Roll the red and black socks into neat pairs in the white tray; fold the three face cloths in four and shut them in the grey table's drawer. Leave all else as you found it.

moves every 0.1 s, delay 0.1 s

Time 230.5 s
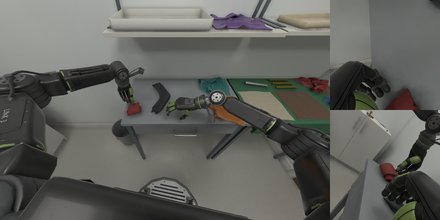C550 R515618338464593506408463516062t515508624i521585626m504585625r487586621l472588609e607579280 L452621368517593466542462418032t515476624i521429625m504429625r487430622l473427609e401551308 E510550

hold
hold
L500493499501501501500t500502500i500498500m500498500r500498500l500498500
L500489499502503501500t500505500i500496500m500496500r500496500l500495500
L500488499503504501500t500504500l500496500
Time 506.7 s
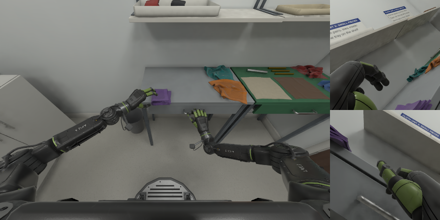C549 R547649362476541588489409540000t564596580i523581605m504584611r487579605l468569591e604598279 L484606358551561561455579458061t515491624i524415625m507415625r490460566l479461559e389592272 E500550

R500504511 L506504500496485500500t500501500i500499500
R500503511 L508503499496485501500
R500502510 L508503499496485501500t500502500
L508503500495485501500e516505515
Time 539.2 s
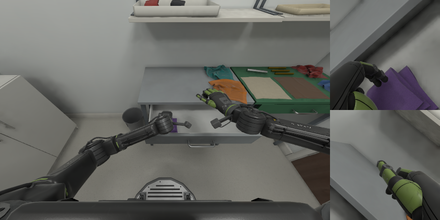C549 R553603344487586548477450583000t564596580i523580605m504584611r487579605l469569591e630559262 L506639341501600509493509401079t514500624i524406625m507406625r490460566l478461559e432610287 E500550

L499486499e500494506
L499486500501500500500
L499486502502500500500
L500486502503501499500
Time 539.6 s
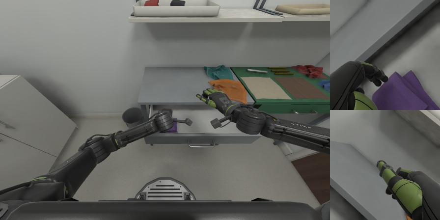C549 R553603344487586548477450583000t564596580i523580605m504584611r487579605l469569591e630560262 L506634341501599510494510401079t514500624i524406625m507406625r490460566l478461559e432608289 E500550

L500485502503501499500
L499486502503501500500
L499486502504501500500
L499487502504501500500
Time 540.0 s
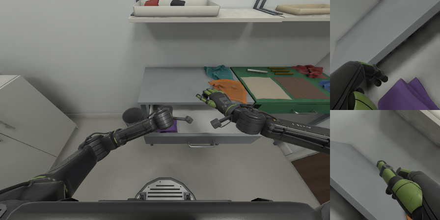C549 R553603344487586548477450583000t564596580i523580605m504584611r487579605l469569591e630560262 L506628342501599515492515401079t514500624i524406625m507406625r490460566l478461559e432606291 E500550

L499487502503501500500
L499486502503501500500
L499487502503501499500
L499492501
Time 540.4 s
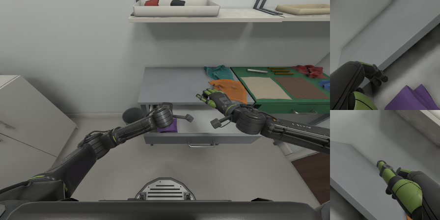C549 R553603344487586548477450583000t564596580i523580605m504584611r487579605l469569591e630559262 L506623344502598519491520402079t514500624i524406625m507406625r490460566l478461559e432605292 E500550

L499497500501500500500
hold
hold
L499499499
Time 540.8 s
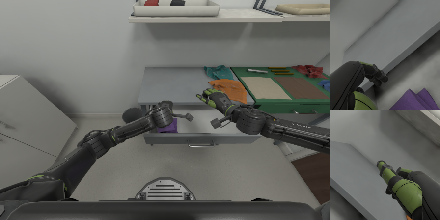C549 R553603344487586548477450583000t564596580i523580605m504584611r487579605l469569591e630559262 L506621344502598521490521403079t514500624i524406625m507406625r490460566l478461559e432605292 E500550

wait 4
Rt502497501i500501502
Rt511480513i500506512m500503504r500495499l500499500
Rt507449532i500516519m501506507r500481492l501493497
Rt481421542i500522516m501517512r502468477l505478487
Rt443413531m502518510r503469467l509473476
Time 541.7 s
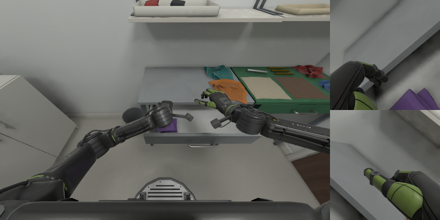C549 R553603344487586548477450583048t565536618i524602625m505596622r488553591l467552583e630559262 L506622344502598521490521403079t514500624i524406625m507406625r490460566l478461559e432605292 E500550

Ri500506501m501511505r503481472l512481476 L499499499
Rt467466500i500502500m501506502r501493482l508492483
Rt487487497l502497492
Rt495495498r500499497l501499495
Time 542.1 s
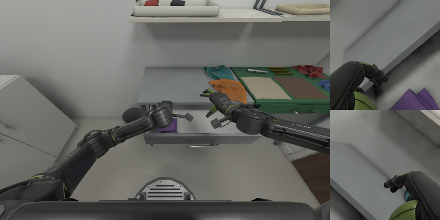C549 R553603344487586548477450583096t519489624i524605624m506606625r490541567l478539562e630559262 L506622344502598521490521403079t514500624i524406625m507406625r490460566l478461559e432605292 E500550

Rl500500498
R498498499t498502500i500498500m500498500 L497497499501500500500
R495497496t499502501i500498501 L492492498503501499500
R491497493501500500500t500504501i500497501m500499500 L487487498505503499500m500501500e484495500
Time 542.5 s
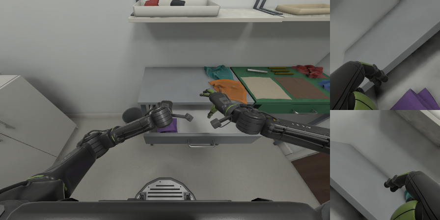C550 R552603343487586548477450583096t515490623i524605625m506605625r490540566l478539560e630560262 L504620344503597523490524403079t515500624i524406625m507406625r490460566l478461559e430605292 E500550

R489497492502500500500m500497500 L485484497505503499500e481493500
R489496492t500503501i500497501m500499500 L485484497505503499500i500501500
R489496492501500500500t500506502i500499500m500497501r500500499l501500499 L486485497505503499500
R489497492502499500500t500504500i500499499m500495500 L485486496505503500500t501498500m500501500
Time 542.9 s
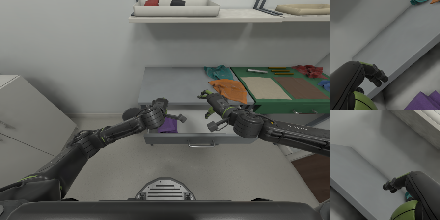C549 R548602341486586550477448582093t515494625i523600626m506603625r490540566l478539560e629561264 L499614343505595530486530406079t514500624i524407625m507406625r490460566l478461559e422602291 E500550

R489497493i500500499 L484486496505502499500t501493500i500503500m500503500r500500499
R490496493501500501500t500501499i501502499m500496500 L484487496506502499500t500499500i500501500m500501500r500500501
R489496492501500501500t500501499i501504498m500496500r500500501 L483488495506503499500t500501500
R489497492t500502500i501499498m500499500 L482488494505503499500r500500501
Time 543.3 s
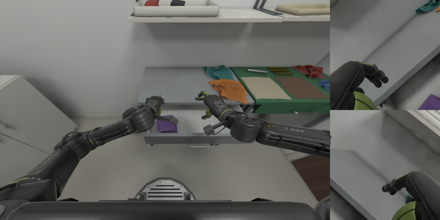C549 R544601338485584552477446581084t515497624i523595627m506597625r490540566l479539559e628562266 L492609342507592537483538409074t515498624i524408625m507408625r490460566l478461559e413601288 E500550

R489497492502499500500t500506501i500506499m500498500r500500499 L482489494505502499500t500501500
R490497493t499505500i500501498m500495500r500501500 L483489494505502499500
R490497493t500502500i500504499m500499500r500501500 L483490493505503499500
R490497494501500500500t500505500i500498500m500498500r500500499l500500499e496499510 L482491493505502499500m500501500
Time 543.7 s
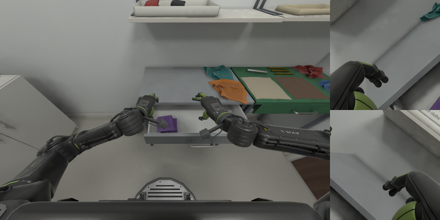C549 R540600335485583553477445580078t515502625i524598626m506593625r490541566l479539559e627564269 L485604340510589544480545413076t515498624i524408625m507408625r490460567l478461559e404599283 E500550

Rt500500499i500497499m500498500r500499500l500500501e497500506 L482491492505502498500
Rt499500500i500497500 L482492491505502498500
Rt500498500i500498499r500500501l500500501 L482493490505502499500e476489483
Ri500496500 L483493490504502499500t500499500i500501500
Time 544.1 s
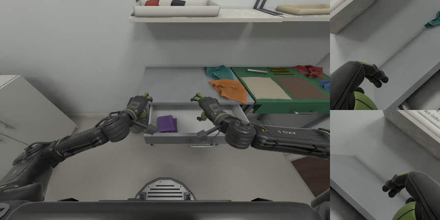C549 R539599334485583554477444580076t515502624i524595626m506592625r490540566l479539560e626564271 L478601337513586550479552417075t515498624i524408625m507408625r490460567l478461559e394595276 E500550

L483494490504502499500
L485496491504501499500
L491498495
hold
